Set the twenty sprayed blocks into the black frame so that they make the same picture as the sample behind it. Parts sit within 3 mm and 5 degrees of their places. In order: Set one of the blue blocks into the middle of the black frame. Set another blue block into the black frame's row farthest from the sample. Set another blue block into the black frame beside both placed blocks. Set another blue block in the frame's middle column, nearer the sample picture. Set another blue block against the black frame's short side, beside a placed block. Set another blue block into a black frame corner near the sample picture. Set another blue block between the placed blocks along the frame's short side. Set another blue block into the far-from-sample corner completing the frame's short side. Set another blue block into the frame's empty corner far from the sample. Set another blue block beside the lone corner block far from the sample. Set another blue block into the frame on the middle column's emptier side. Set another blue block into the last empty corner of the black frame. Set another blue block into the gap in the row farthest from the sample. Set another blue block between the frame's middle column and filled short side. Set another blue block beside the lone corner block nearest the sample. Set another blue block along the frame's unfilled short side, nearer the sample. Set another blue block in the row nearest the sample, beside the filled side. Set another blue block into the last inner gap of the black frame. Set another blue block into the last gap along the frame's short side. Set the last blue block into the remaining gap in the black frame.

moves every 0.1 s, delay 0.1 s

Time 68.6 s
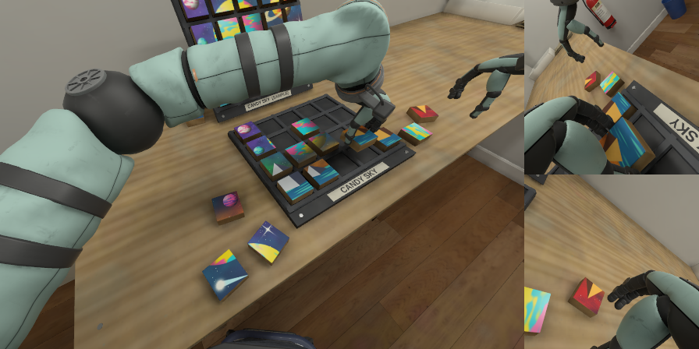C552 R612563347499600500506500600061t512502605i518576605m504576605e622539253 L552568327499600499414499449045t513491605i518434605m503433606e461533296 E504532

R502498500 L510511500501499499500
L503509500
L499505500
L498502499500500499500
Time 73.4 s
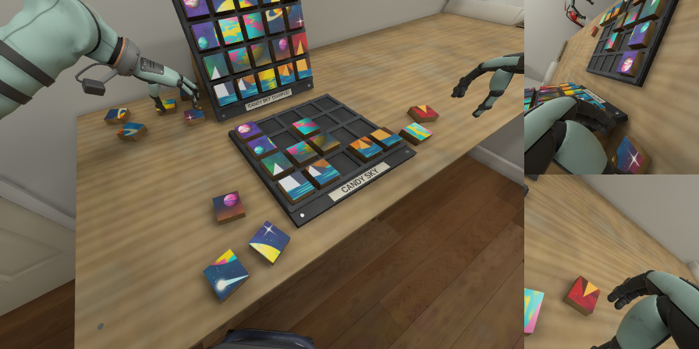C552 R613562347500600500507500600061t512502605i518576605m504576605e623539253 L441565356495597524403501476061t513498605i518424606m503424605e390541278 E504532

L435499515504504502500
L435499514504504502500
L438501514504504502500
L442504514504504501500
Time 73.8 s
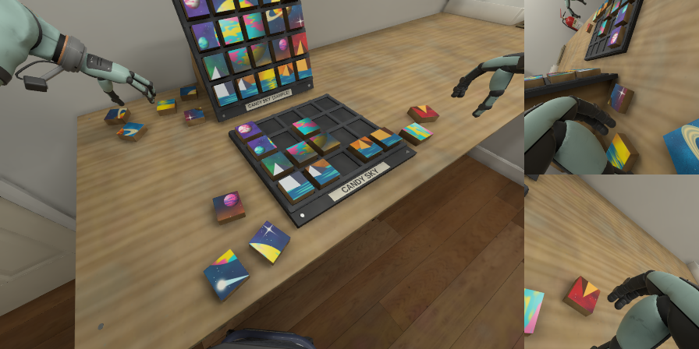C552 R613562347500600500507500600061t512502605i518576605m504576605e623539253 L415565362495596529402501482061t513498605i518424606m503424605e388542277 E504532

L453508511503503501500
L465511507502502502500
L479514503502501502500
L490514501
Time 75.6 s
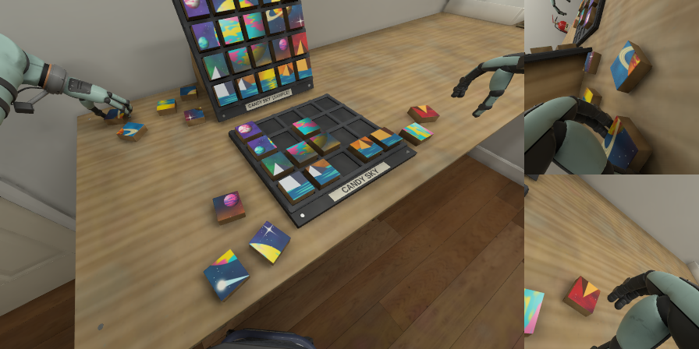C552 R613562347500600500507500600061t512502605i518576605m504576605e623539253 L394579367496594534401500488049t513492605i518430605m503431605e397545284 E504532

Lt499501500i500505500m501500500
Li500505500m500499500
Lt500496500i500501500m500501500
L501499498t501488499i500504499m500504499
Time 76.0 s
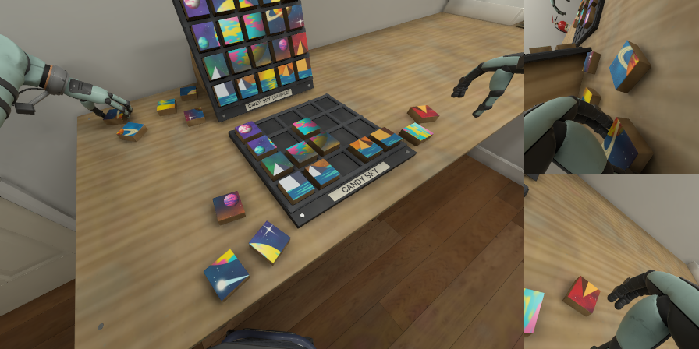C552 R613563347500600500507500600061t512502605i518576605m504576605e623539253 L394579367496594534401500488048t512494605i518433606m503431605e397545285 E504532

Lt502482498i500508499m500506499
Lt501483498i500510499
L501495497t501482498i499511499m500507499
L501489497m500508499
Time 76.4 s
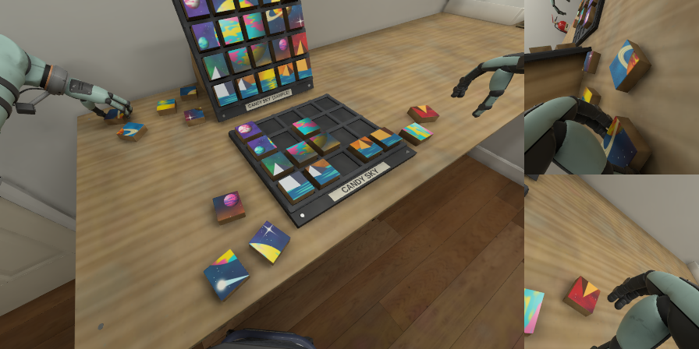C552 R613563347500600500507500600061t512502605i518576605m504576605e623539253 L394579368496594534401500488045t513490605i518433605m503432605e397545285 E504532

L503481496500499500500
L506476495500498500500i500511498m500507499
L512474493500495500500e486493489
L518476490500492500500
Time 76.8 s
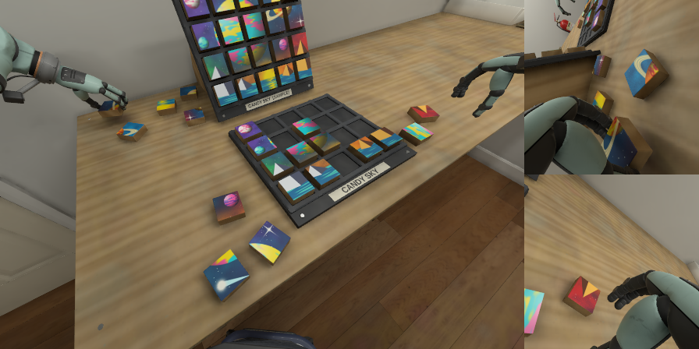C552 R613563347500600500507500600061t512502605i518576605m504576605e623539253 L397570367494594533401500483045t513491605i518433605m503433605e393542282 E504532

L528482487500488500500
L538487484500484499500
L548492480500480499500
L556495477501477499500
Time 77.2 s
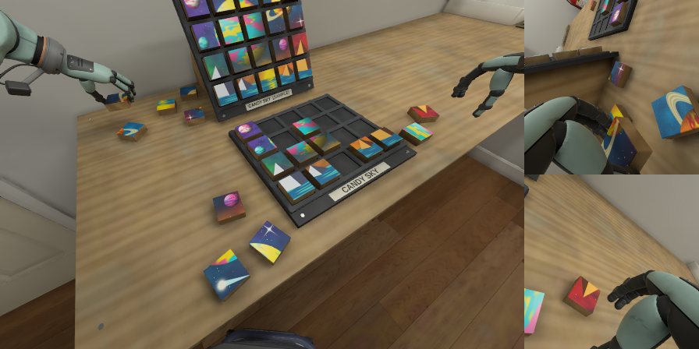C552 R613562347500600500507500600061t512502605i518576605m504576605e623539253 L413564360485594531408499460045t513491605i518433605m503433605e383540270 E504532

L556496477501477499500
L553497478500478499500
L550497480500479499500
L549496481500480499500
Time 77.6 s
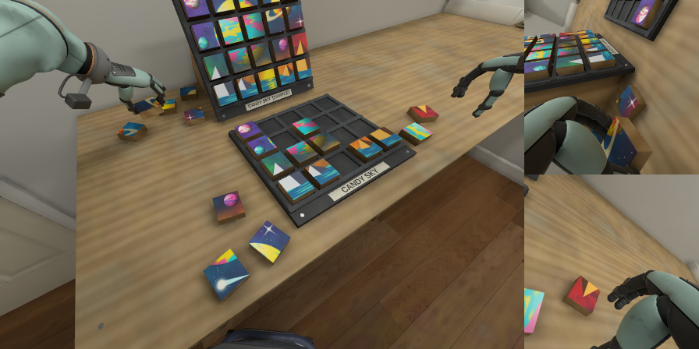C552 R613563347500600500507500600061t512502605i518576605m504576605e623539254 L436564351476594525427499431045t513491605i518433605m503433605e382535270 E504532

L547496482500480499500
L544496483500481499500
L537497485500484499500
L529497488500487499500
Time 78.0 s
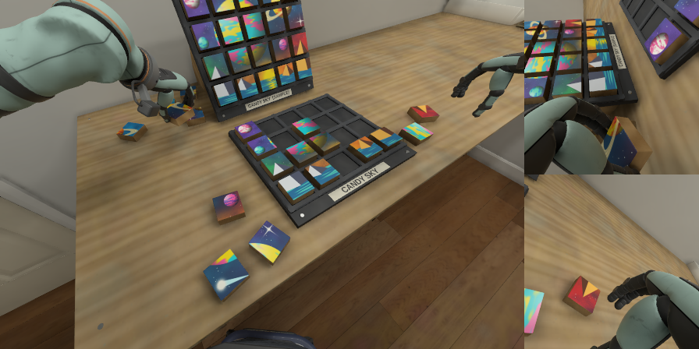C552 R613563347500600500507500600061t512502605i518576605m504576605e623539253 L455563344470594518449500414045t513491605i518433605m503433605e392532279 E504532

L518498492500492499500
L509498495500496499500
hold
hold
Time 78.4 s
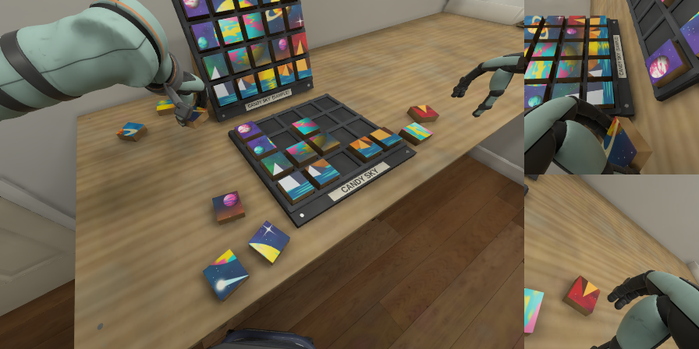C552 R613563347500600500507500600061t512502605i518576605m504576605e623539253 L460563342470594515456500410045t513491605i518433605m503433605e396531282 E504532

hold
B502497500
B508488500
L501499499500499501500 B515476501
B523466501
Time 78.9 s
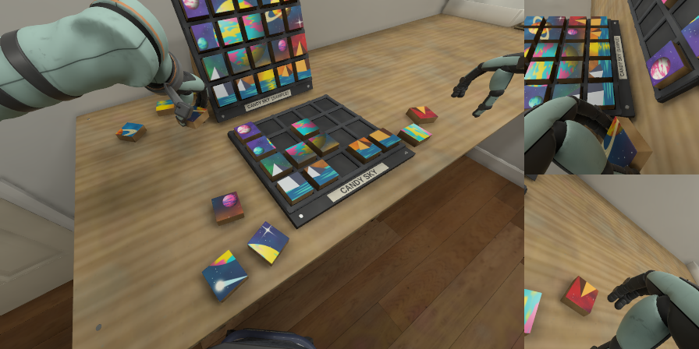C552 R613561347501600501507499600061t512502605i518576605m504576605e626540256 L460563342470594516456501410045t513491605i518433605m503433605e400531285 E504532

B528458501
B531453501
B531452501
B529455500
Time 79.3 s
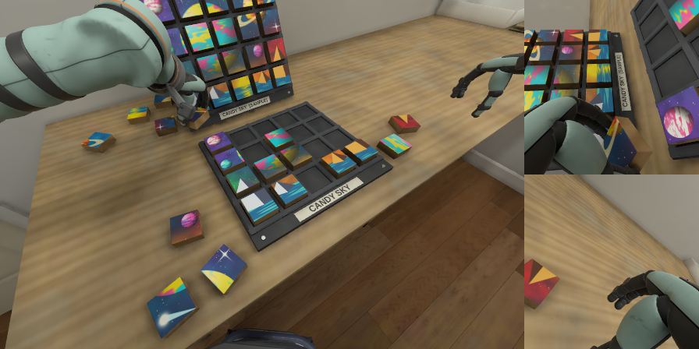C552 R613563347500600500507500600061t512502605i518576605m504576605e625539255 L460563342469594515457500410045t513491605i518433605m503433605e399530284 E504532

B525461500
L498497498 B520470501
B512482501
hold
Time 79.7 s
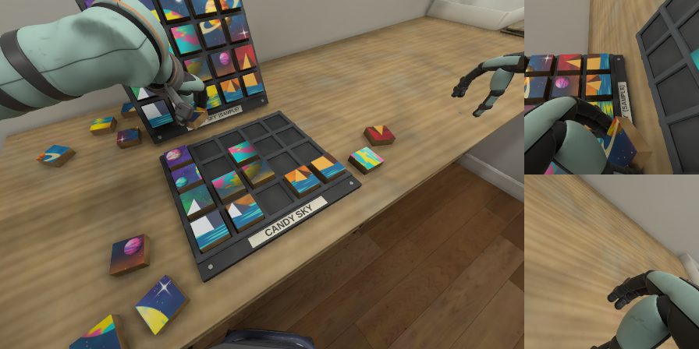C552 R612563347499600500507500600061t512502605i518576605m504576605e621539253 L459562341468594515457500410045t513491605i518433605m503433605e395530282 E504532

hold
hold
hold
hold
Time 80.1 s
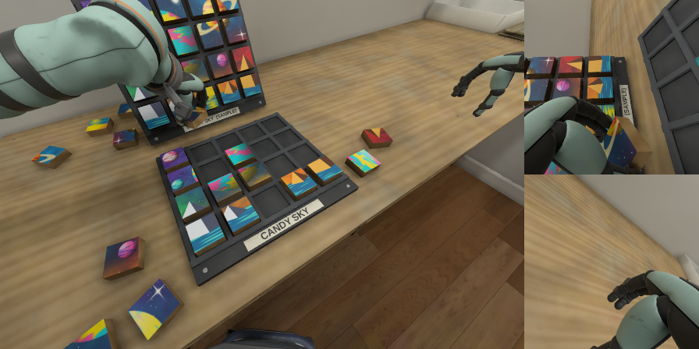C552 R613562347500600501507499600061t512502605i518576605m504576605e624539254 L460562341469594515457501410045t513491605i518433605m503433605e397530283 E504532

hold
hold
hold
hold
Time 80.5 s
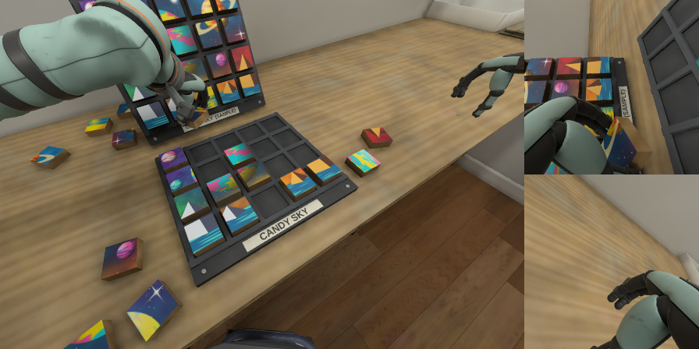C552 R613563347500600500507500600061t512502605i518576605m504576605e623539253 L460562341469594515457500410045t513491605i518433605m503433605e396530282 E504532

L499499499
L500499499
L502498499500498500500
L505498498500496500500
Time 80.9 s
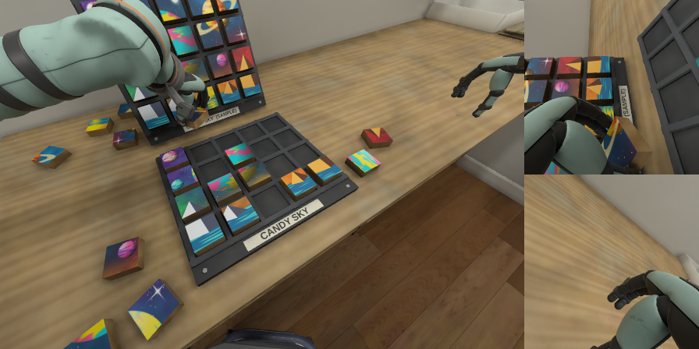C552 R613563347500600500507500600061t512502605i518576605m504576605e623539253 L460563341469594515457500410045t513491605i518433605m503433605e397530283 E504532

L511499496500492500500
L519500494500487500500
L527500493500482500500
L534501492500477500500
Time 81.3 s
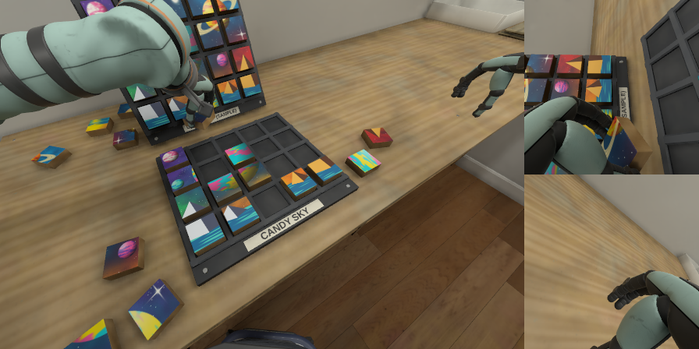C552 R613562347500600500507500600061t512502605i518576605m504576605e623539253 L467563340467594509472500404045t513491605i518433605m503433605e407527288 E504532

L540501490500473500500
L543501489500470500500
L544503489501468500500
L541505489501470500500
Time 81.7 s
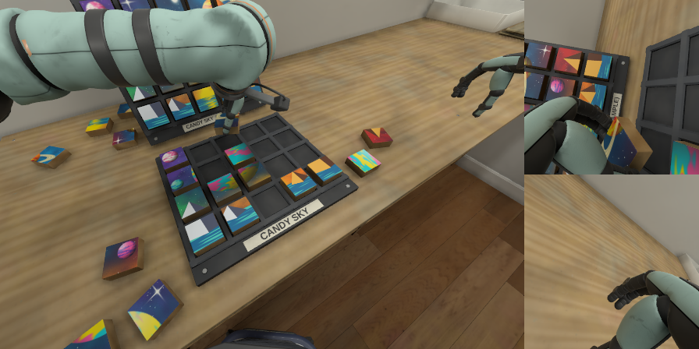C552 R613563347500600500507500600061t512502605i518576605m504576605e623539253 L485565336466594494515499401045t513491605i518434605m503433605e435515293 E504532

L534507490501475499500
L525510493501482499500
L514511495501489499500
L506511497500495499500
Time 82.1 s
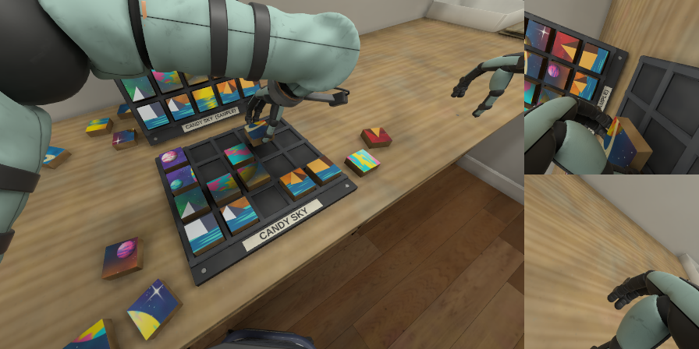C552 R613563347500600500507500600061t512502605i518576605m504576605e622539253 L498569332469594484547500412045t513491605i518434605m503433605e454513291 E504532

L501507498500498499500
L499504499
hold
hold
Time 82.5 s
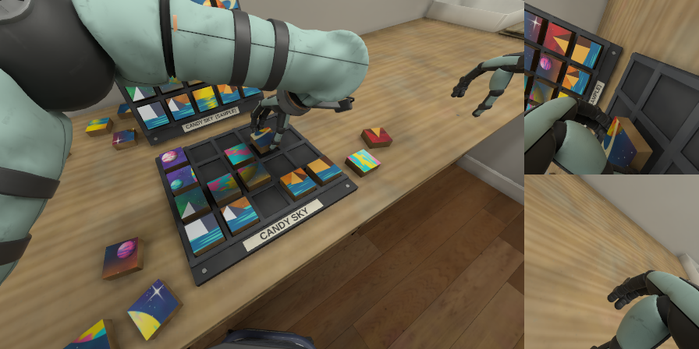C552 R613563347500600500507500600061t512502605i518576605m504576605e623539253 L500572332470594483550500414045t513491605i518434605m503433605e456514292 E504532

L498502499
L497506499
L498507500
L499506500t500487498i500508499m501505499
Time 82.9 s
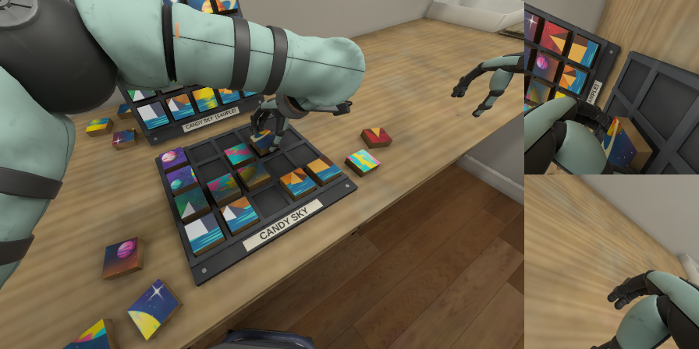C552 R613563347500600500507500600061t512502605i518576605m504576605e623539253 L499575332471594483550500413045t513491605i518434605m503433605e455516292 E504532

L499504499t500495500i500503500m500502500
L499502498t500501500i500499500m500499500
Lt500501500i500498500
Lt500501500i500498500m500498500
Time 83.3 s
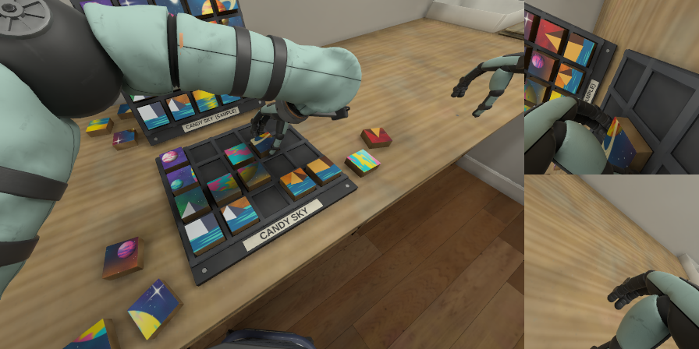C552 R613563347500600500507500600061t512502605i518576605m504576605e622539254 L500576332470594484550501413047t513492605i518433605m503432605e456516293 E504532

L498501499t500502500i500498500m500498500
L498499499i500497500
L498496499
L498491499t500499500i501497501
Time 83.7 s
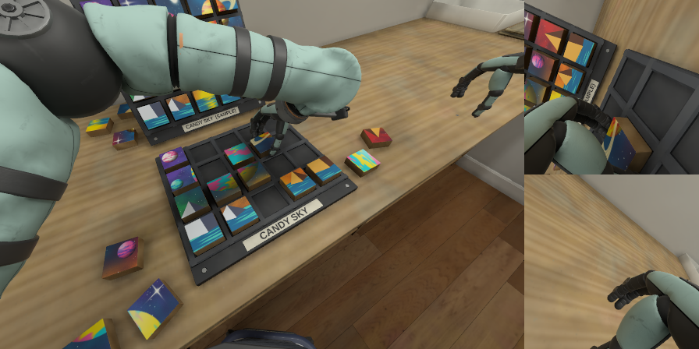C552 R613563347500600500507500600061t512502605i518576605m504576605e622539254 L499576332470594483550500413051t513494605i517431605m503430605e455516293 E504532

L499485498m500499500
L499481498e501497499
L496481497
L491483495500501500500t500503500i500497500m500496500
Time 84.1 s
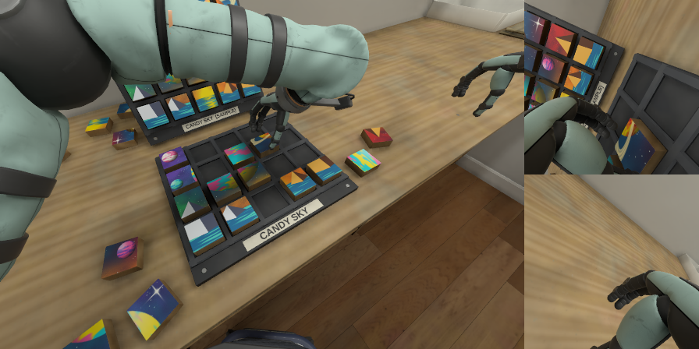C552 R613562347500600500507500600061t512502605i518576605m504576605e622539253 L499569332471594483550500413052t513493605i518429606m503429605e454512291 E504532

L482486490501504498500t500505500i500495500m500494500
L471490485501507497500t500504500
L458494481501509497500
L448497478502510496500e433502495
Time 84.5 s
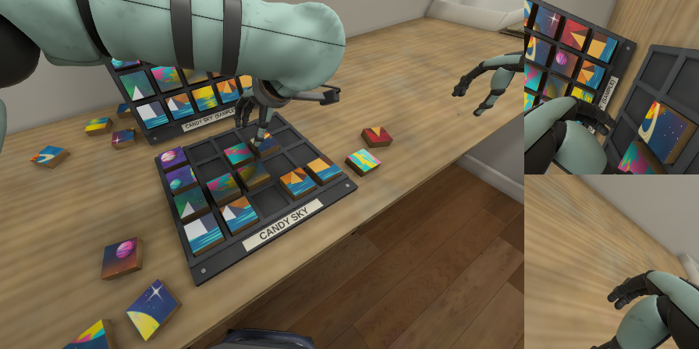C552 R613562347500600500507500600061t512502605i518576605m504576605e622539253 L487565326473595488541500409061t513497605i518424606m503424605e437507290 E504532

L441498479502511495500e423512490
L437499482501512495500
L435499486500513495500
L434499489500512495500
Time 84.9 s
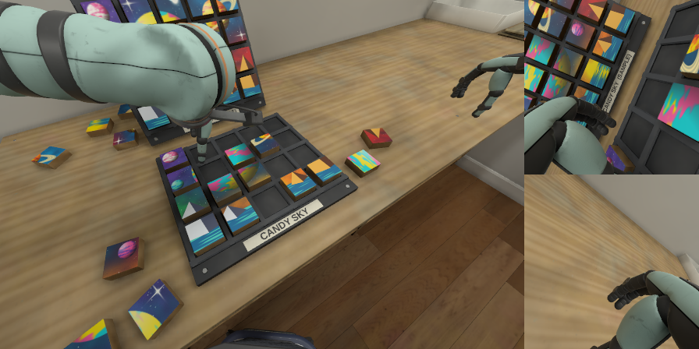C552 R613563347500600500507500600061t512502605i518576605m504576605e623539253 L464565319478597495526500403061t513498605i518424606m503424605e411511285 E504532

L433499492501511496500
L434499496501511496500
L434498499500511495500
L434498501500511496500
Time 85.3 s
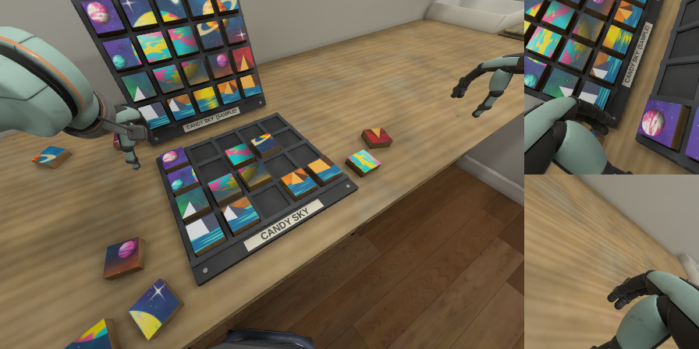C552 R613563347500600500507500600061t512502605i518576605m504576605e623539254 L432565317487599499506500400061t513498605i518424606m503423605e376522253 E504532

L434498504500511496500
L435498507500511496500
L436498510500510496500
L436499512500510496500
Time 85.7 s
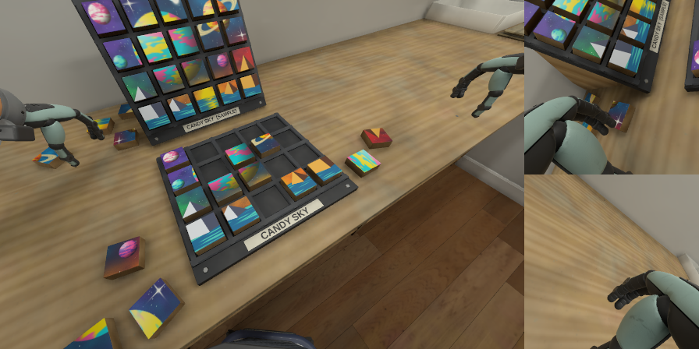C552 R613563347500600500507500600061t512502605i518576605m504576605e623540254 L403565321494600500490500401061t513498605i518424606m503423605e370522231 E504532

L439501513500509497500
L443503512500508497500
L454507510500507498500
L465511508500506499500
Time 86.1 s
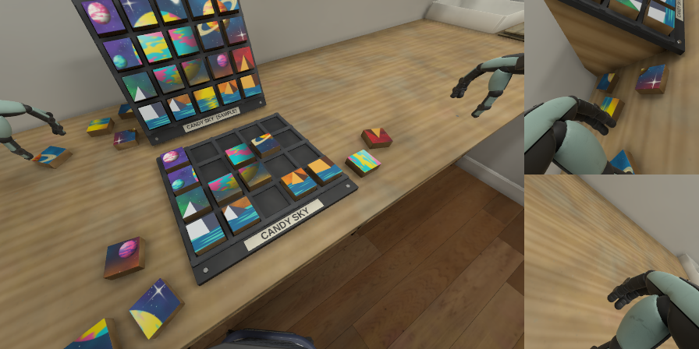C552 R613563347500600500507500600061t512502605i518576605m504576605e623540254 L379567326500600500478500402061t513498605i518424606m503423605e370523230 E504532

L479513506500504500500
L490514503
L496511500
L500507499500500500500
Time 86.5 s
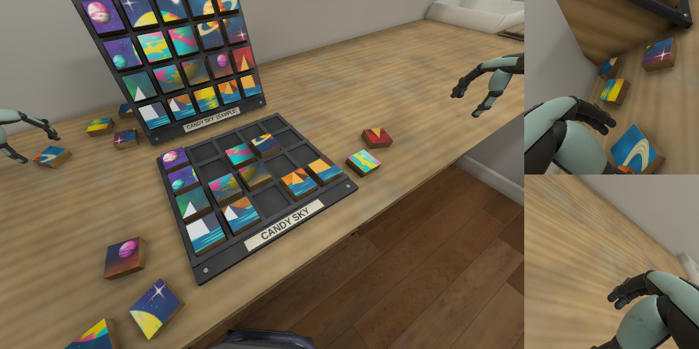C552 R613563347500600500507500600061t512502605i518576605m504576605e623539254 L372574328500600500474500403061t513498605i518424606m503423605e370524233 E504532

hold
hold
hold
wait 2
L502498499
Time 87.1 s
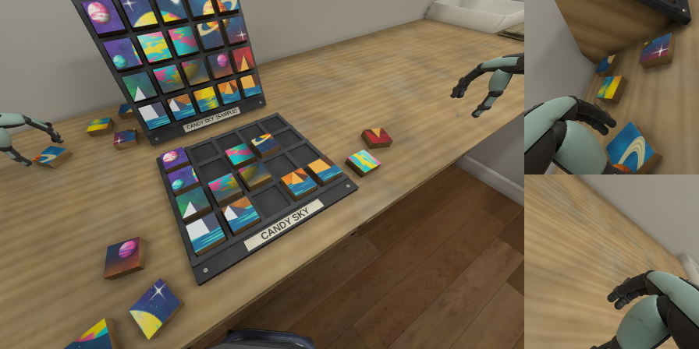C552 R613563347500600500507500600061t512502605i518576605m504576605e623540254 L373575328500600500474500403061t513498605i518424606m503423605e370524233 E504532

hold
hold
hold
L501505499500499500500t500496500i500503500m500505500
L501511499500497500500
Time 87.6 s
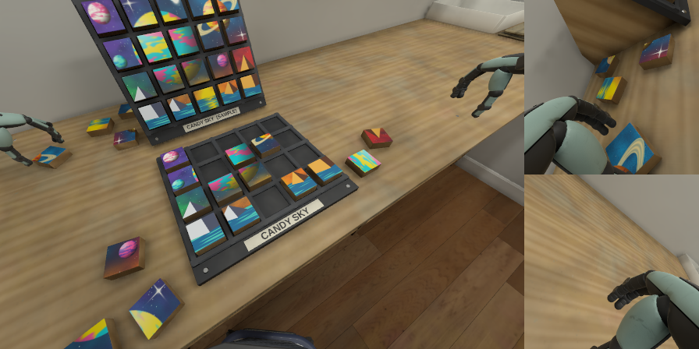C552 R613563347500600500507500600061t512502605i518576605m504576605e623540254 L373575328500600500475500403061t513498605i518424606m503424605e370524233 E504532

L500510500t500496500m500505500
L500506499t500496500i500503500m500505500
L500503499t500496500i500503500m500505500
Lt500496500i500503500m500505500
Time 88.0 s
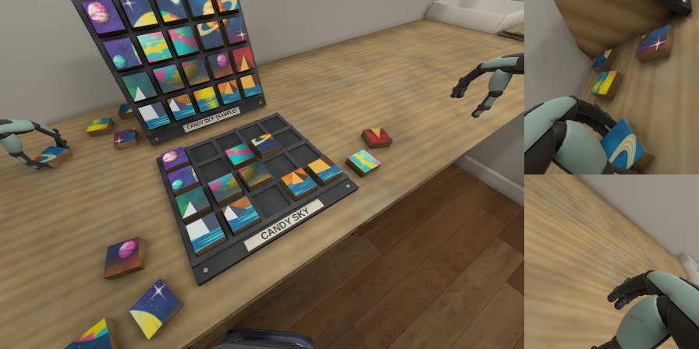C552 R613563347500600500507500600061t512502605i518576605m504576605e623540254 L373579328500600500477500403052t513493605i518427606m503429605e370524234 E504532

Lt500501500i500504500m500502500
Lm500500499
Li500504500
Li500505500
Li500500499
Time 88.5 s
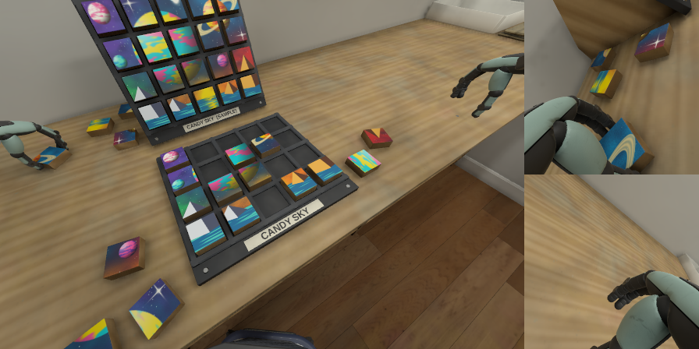C552 R613563347500600500507500600061t512502605i518576605m504576605e623540254 L373580329500600500477500403049t513493605i518432606m503432605e370524234 E504532

Lt500492499i499503499m500502500
L500495498t501485499i499506499m500504500
L501490498t501482498i499510499m500505500
L504482499500501500500t501485499
